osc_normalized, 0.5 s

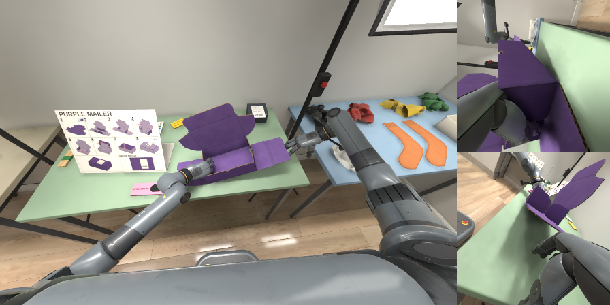R 556 -377 59, 1 9 -100, 12 99 9, 96, tips 17 -13 122, 29 102 125, 6 107 125, -18 107 121. L 543 71 23, 75 -12 -66, -10 95 -29, 0, tips 15 -40 122, 24 -53 124, 6 -53 124, -13 -53 120. Base. Head -4 52. Camera 124 -6 661, 61 -4 -79, -7 -100 0

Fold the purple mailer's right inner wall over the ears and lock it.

[-0.019, 0.308, 0.097, 0.037, -0.019, 0.011, -1.00, -0.001, 0.019, 0.008, 0.001, -0.025, 0.004, 0.000, -0.009, 0.000, 0.002, -0.021, 0.000, 0.003, -0.011, 0.002, 0.131, 0.009, -0.007, 1.00, 0.000, 0.000, 0.000, 0.000, 0.000, 0.000, 0.000, 0.000, 0.000, 0.000, 0.000, 0.000, 0.000, 0.000, 0.000, 0.000, 0.000]
